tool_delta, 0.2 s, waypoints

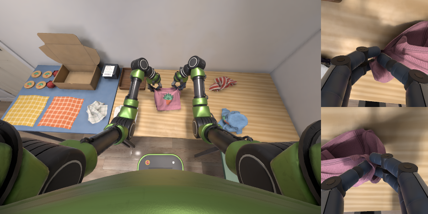R 129 711 511, 0 100 1, 100 0 0, 0, tips 0 -11 144, 12 1 146, -12 1 145. L -44 712 500, 0 100 0, 100 0 0, 0, tips 0 12 144, 12 0 145, -12 -1 145. Base. Head 0 63. Camera 834, 0 89 45, 100 0 0

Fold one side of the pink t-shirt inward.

R486500488500500500500t500528483i500478487m500481488 L486500487499500500500t500473485i500519488m500520488 B500500500
